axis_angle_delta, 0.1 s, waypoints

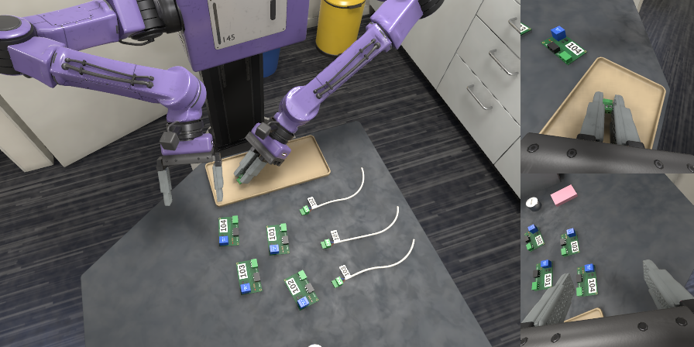R 512 -272 122, 65 -20 -73, -29 -96 0, 94. L 446 -146 24, 22 -76 -62, -96 -27 0, 14. Camera 901 -264 795, -49 17 -85, 37 93 -2

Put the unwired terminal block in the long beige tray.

right rotation: 0.67 -0.38 -0.64 0.3
left position: 0.0 0.0 -0.1; rotation: 0.36 0.50 -0.79 0.4; gripper: 4.0
